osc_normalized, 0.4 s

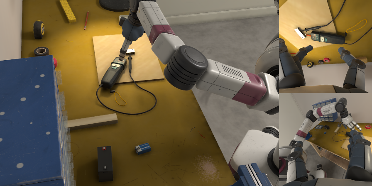R 454 -30 364, 10 97 -23, 97 -15 -18, 126, tips 0 -75 145, 23 74 147, 0 74 147, -23 74 147. L 702 264 153, 32 -5 -95, -24 96 -13, 72, tips 0 46 145, 23 -103 129, 0 -43 147, -23 -102 129. Camera 17 1252 982, 40 -64 -66, -84 -54 1

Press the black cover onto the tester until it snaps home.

[0.001, -0.001, 0.000, 0.000, 0.000, -0.001, -1.00, 0.000, 0.000, 0.000, 0.000, 0.000, 0.000, 0.000, 0.000, 0.000, 0.000, 0.000, 0.000, 0.005, -0.002, -0.009, 0.000, 0.000, -0.001, -0.15, 0.000, 0.000, 0.000, 0.000, 0.000, 0.000, 0.000, 0.000, 0.000, 0.000, 0.000, 0.000]
